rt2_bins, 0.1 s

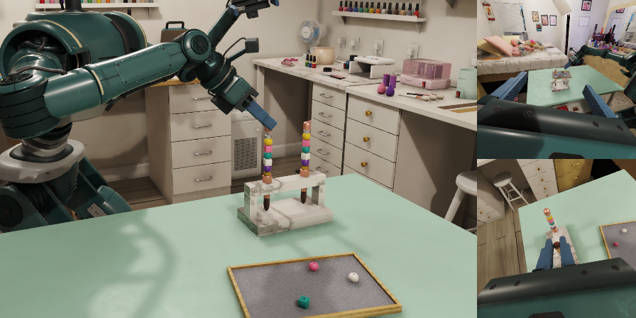R 518 -254 222, 66 28 -69, 39 -92 0, 14. L 450 288 421, 27 -96 -10, -94 -24 -22, 110. Base. Camera 569 -1219 470, -11 94 -32, 99 11 0

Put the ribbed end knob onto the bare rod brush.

0 128 128 127 128 128 128 232 128 128 128 128 128 128 0 128 128 128
